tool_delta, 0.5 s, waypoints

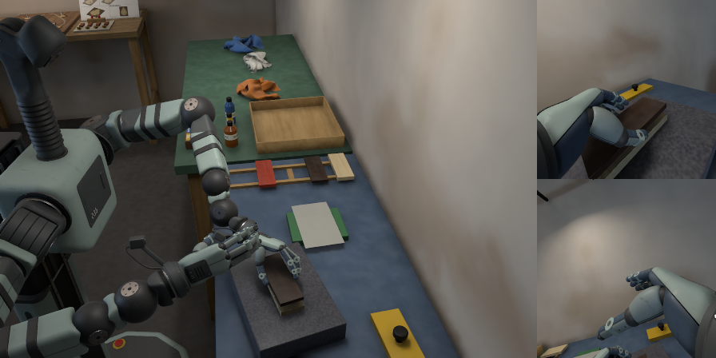R -89 560 634, 42 13 90, 85 -42 -33, 81, tips 13 -10 103, 18 89 104, 3 90 105, -11 90 102. L -5 776 724, 19 75 -63, -97 25 0, 57, tips 17 -13 105, 18 -82 106, 3 -82 105, -12 -70 103. Base. Camera 874, -2 57 82, 100 3 0

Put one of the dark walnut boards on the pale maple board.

R500500500500500500500 L493501510499499502485t499495500i500500500m500500500r501506500 B500500500
